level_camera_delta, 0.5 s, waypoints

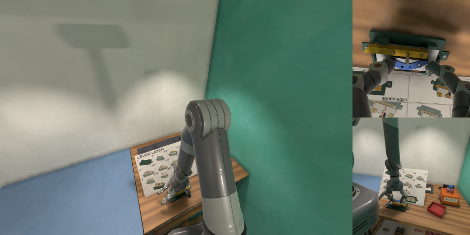R 11 838 389, -8 99 12, -88 -2 -48, 56, tips 0 -41 176, 30 122 159, 0 39 178, -30 121 161. Base. Camera 906, 0 56 83, 100 0 0

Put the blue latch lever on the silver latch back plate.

R501455505493501495501t500499500i500503498m500501500r500504496 B500500500
